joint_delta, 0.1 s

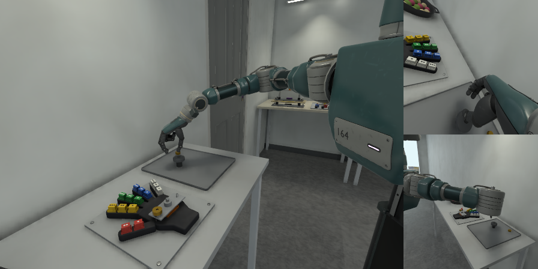R joints 77 84 -90 103 73 -40 20, 523 -392 98, 4 1 -100, 99 11 4, 32, tips 15 23 124, 24 70 125, 7 70 125, -10 40 66, -21 39 60. Torso joints 722. Base. Camera 385 355 407, 2 -95 -31, -100 -1 -3

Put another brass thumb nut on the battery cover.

R488509516378741509168501t499499501i500500500m500500500r500500500l500500500 B500500500
